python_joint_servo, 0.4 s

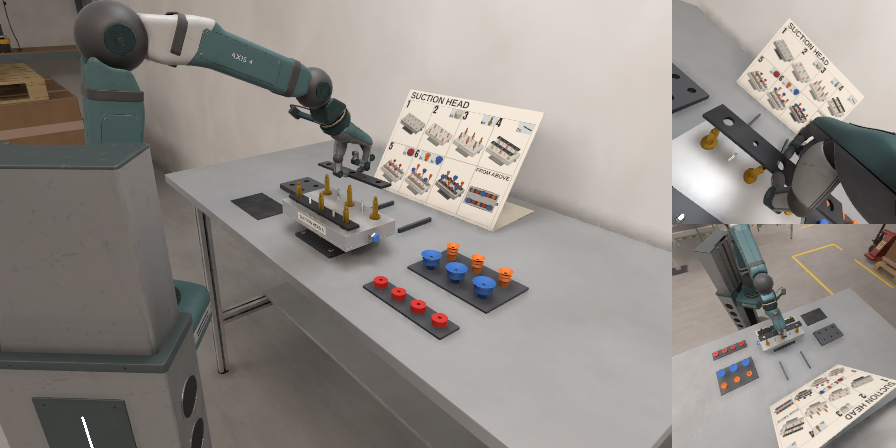R joints 52 0 113 30 0, 374 -378 148, 0 1 -100, 61 -79 -1, 15, tips 18 26 107, 17 66 108, 6 45 63. Torso joints 480. Base. Camera -639 -385 511, 90 4 -43, 4 -100 -1
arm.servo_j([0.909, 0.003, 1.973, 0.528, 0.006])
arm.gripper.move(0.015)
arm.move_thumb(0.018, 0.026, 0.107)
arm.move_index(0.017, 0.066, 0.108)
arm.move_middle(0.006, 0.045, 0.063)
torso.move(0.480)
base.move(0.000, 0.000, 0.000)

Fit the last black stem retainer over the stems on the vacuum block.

arm.servo_j([0.891, 0.019, 2.006, 0.477, 0.017])
arm.gripper.move(0.000)
arm.move_thumb(0.019, 0.040, 0.101)
arm.move_index(0.020, 0.052, 0.101)
